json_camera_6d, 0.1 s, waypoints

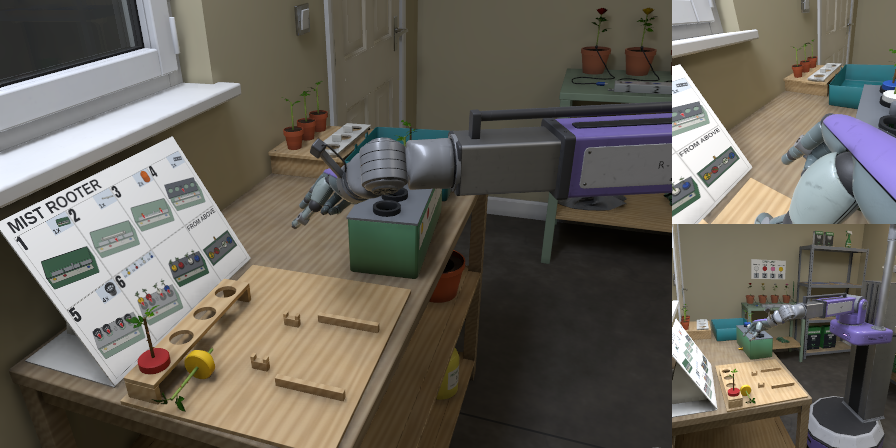R -60 -21 1036, -66 62 43, 13 -47 87, 33, tips 15 12 122, 16 83 123, 6 36 87, -8 31 78, -18 32 70. Camera 616, -5 -90 -44
{"arm": {"position": [-0.060, -0.021, 1.036], "rotation": [-0.741, -0.631, -0.229, 0.128, -0.468, 0.875], "gripper": 0.033, "thumb": [0.015, 0.012, 0.122], "index": [0.016, 0.083, 0.123], "middle": [0.006, 0.036, 0.087], "ring": [-0.008, 0.031, 0.078], "little": [-0.018, 0.032, 0.070]}}

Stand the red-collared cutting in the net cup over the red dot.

{"arm": {"position": [-0.111, 0.017, 0.989], "rotation": [-0.752, -0.543, -0.374, -0.112, -0.454, 0.884], "gripper": 0.033, "thumb": [0.015, 0.012, 0.122], "index": [0.015, 0.083, 0.123], "middle": [0.006, 0.036, 0.087], "ring": [-0.008, 0.031, 0.078], "little": [-0.018, 0.032, 0.071]}}
